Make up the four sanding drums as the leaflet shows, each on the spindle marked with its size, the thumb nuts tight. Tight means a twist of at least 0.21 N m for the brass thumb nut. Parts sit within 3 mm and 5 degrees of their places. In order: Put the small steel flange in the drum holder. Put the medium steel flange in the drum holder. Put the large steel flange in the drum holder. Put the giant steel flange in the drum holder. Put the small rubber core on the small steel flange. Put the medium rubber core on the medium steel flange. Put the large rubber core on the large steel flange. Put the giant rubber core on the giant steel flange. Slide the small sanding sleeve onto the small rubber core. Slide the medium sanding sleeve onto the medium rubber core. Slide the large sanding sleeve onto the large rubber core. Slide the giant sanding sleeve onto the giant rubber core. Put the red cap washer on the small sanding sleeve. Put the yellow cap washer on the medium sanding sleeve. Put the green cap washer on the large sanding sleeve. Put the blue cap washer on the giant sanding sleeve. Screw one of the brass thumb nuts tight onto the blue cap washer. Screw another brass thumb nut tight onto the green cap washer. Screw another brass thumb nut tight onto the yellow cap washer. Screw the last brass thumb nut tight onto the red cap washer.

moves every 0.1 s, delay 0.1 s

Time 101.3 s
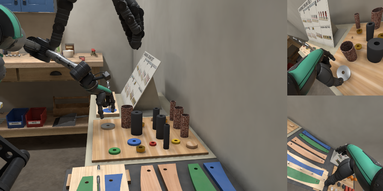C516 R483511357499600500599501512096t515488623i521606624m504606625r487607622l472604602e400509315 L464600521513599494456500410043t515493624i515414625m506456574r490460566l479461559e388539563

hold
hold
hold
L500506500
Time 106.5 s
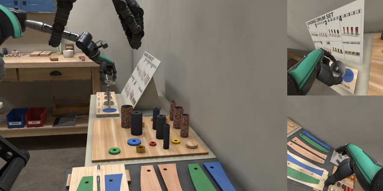C516 R483510358499600500599501512096t515488623i521606624m504606625r487607622l472604602e400509315 L461574570511599492440500420036t514489625i516421625m506455562r490458556l478458551e358505568

L500503501500500501500
L500504501
L501504501
L501504500
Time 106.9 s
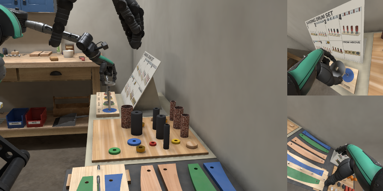C516 R483510358499600500599501512096t515488623i521606624m504606625r487607622l472604602e400509315 L461576570510599492440499420036t514489625i516421625m506455562r490458556l478458551e358506568

L500504500
L499503500
L499502500
L500502500
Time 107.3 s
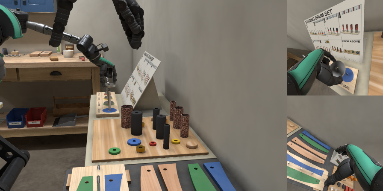C516 R483510358499600500599501512096t515488623i521606624m504606625r487607622l472604602e400509315 L461577570510599491440499420036t514489625i516421625m506455562r490458556l478458551e359506568

L500503500
L500502500
hold
L500499500
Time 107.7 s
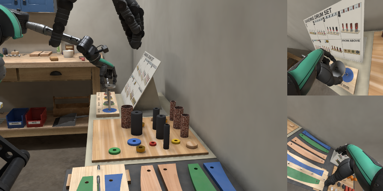C516 R483510358499600500599501512096t515488623i521606624m504606625r487607622l472604602e400509315 L461579570510599492440499420036t514489625i516421625m506455562r490458556l478458551e359507568

hold
L500500500
L500506500499500499500
L499514500497500497500
L498524501496500494500
L498531501495500492500
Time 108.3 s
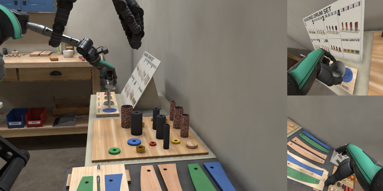C516 R483510358499600500599501512096t515488623i521606624m504606625r487607622l472604602e400509315 L461582570512599490440499420036t514489625i516421625m506455562r490458556l478458551e359507569

L498536501494500492500
L499537501494500492500
L499536501
L500533500499500498500
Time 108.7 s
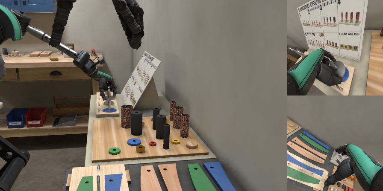C516 R483510358499600500599501512096t515488623i521606624m504606625r487607622l472604602e400509315 L461596570523596482440499420036t514489625i515421625m506455562r490458556l478458551e360509569

L500525500
L500518500t501489499i500510499r500499500
L500509500t500496500i500504500
L500504500t500501500i500499500r500501500
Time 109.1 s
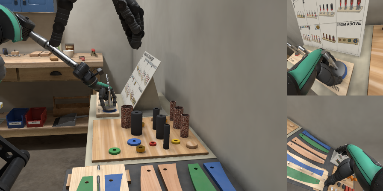C516 R483510358499600500599501512096t515488623i521606624m504606625r487607622l472604602e400509315 L460607570524595481440499420036t514489625i515421625m506455562r490458556l478458551e363514569

Lt500501500r500501500
Lt500502500i500498500
Lt500502500i500498500
Lt500504500i500496500
L500498500t501502500i501495500m500501502r500500502l500501501
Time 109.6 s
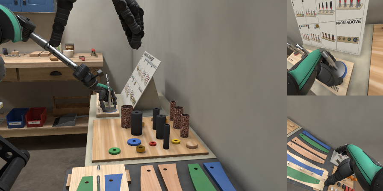C516 R483510358499600500599501512096t515488623i521606624m504606625r487607622l472604602e400509315 L460608570524595481440500420040t513492625i515418625m506455562r490458556l478458551e364514569

L500489500m500501503
L500477500t501499500i500498500m500501506r500500503l500501504
L500464500m500500506r500501503
L499455499m500500506r500503504l501501506e483482497
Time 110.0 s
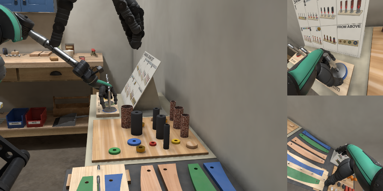C516 R483510358499600500599501512096t515488623i521606624m504606625r487607622l472604602e400509315 L461602570524595481440500420043t514493625i516414625m506456567r490459559l478459553e362512569

L499450500m500500505r500501506l501501504
L499449500499500500500m500500504l501501503
L499456500l501501502
L500464500
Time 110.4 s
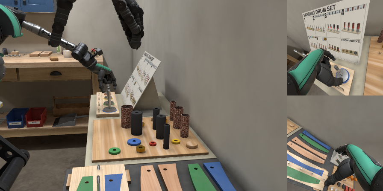C516 R483510357499600500599501512096t515488623i521606624m504606625r487607622l472604602e400508315 L460582570525595481440500420043t515493625i515414625m506456573r490460565l479460558e355504568

L501478500r500500501
hold
L500499500
hold
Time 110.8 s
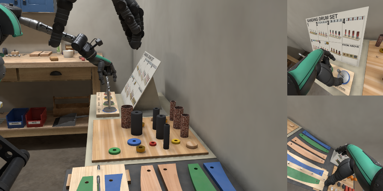C516 R483510357499600500599501512096t515488623i521606624m504606625r487607622l472604602e400508315 L460574570524595481440499420043t515493625i515414625m506456574r490460566l479461559e352501566

hold
Lt500502500i500498500m500500503
Lt500507501i503491501m499497521
Lt500514500i505488501m498475543
Lt501516498i506484498m499451545
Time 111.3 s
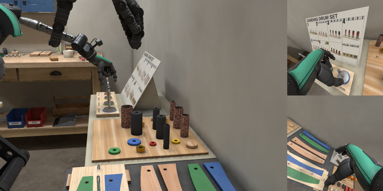C516 R483510358499600500599501512096t515488623i521606624m504606625r487607622l472604602e400508315 L460574570524595481440499420051t515498625i517407626m506456587r490460566l479461559e352501566

Lt501512498i506490498m501443529
Lm502467509
Li502496499m501481501
hold
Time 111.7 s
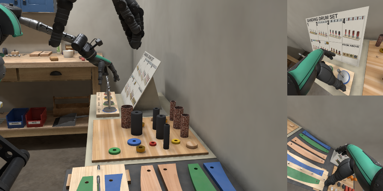C516 R483510358499600500599501512096t515488623i521606624m504606625r487607622l472604602e400508315 L460574570524595481440499420096t515512623i523395625m506401626r490460566l479461559e352501566

Lm500494500
L502497497t500495501i500501500m500500499
L507492490501501500500t500491503i500503501m500503500r500500499
L514489479501501501500t499493501i500504501m500503500r500499500
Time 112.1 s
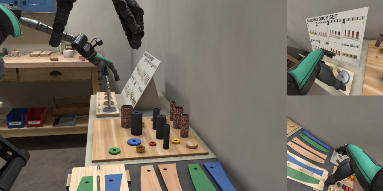C516 R483510358499600500599501512096t515488623i521606624m504606625r487607622l472604602e400508315 L461573569524595481440499420096t516509624i523397625m506395625r490460566l479461559e352501567

L522493466502502502500i500502500m500505500
L528498457503502503500t500497500i500506500m500509500r500500501
R501500500 L532503452503503503500t500497500i501505499m500505500
L533504451503503503500t500496500i501503498m500507500
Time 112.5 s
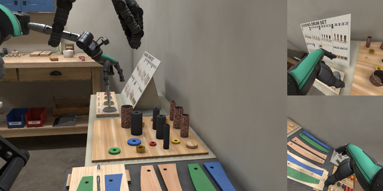C516 R483510357499600500599501512096t515488623i521606624m504606625r487607622l472604602e400508315 L470571555521596483438500422083t515503625i523407628m506403625r490460566l479461559e361509569

L532505451503503503500
L531505451504503503500t500493500i500504499m500509500
L531506452504503503500t500491500i500503500m500505500e555535483
L532506451504503503500t500489500i500508500m500508500e555529478
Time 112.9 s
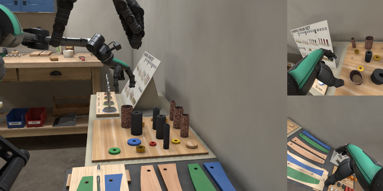C516 R483510358499600499599501512096t515488623i521606624m504606625r487607622l472604602e400508315 L483574535516598486435500424071t515497625i524410626m506410625r490460566l479461559e382526567

L532506451504504503500t500491500i500509500
L532506451504504503500t500490500i500510500m500508500
L531506452504503503500t500501500i500499500m500501500
L531505452504503503500t500497499i500501499m500504499r500500499
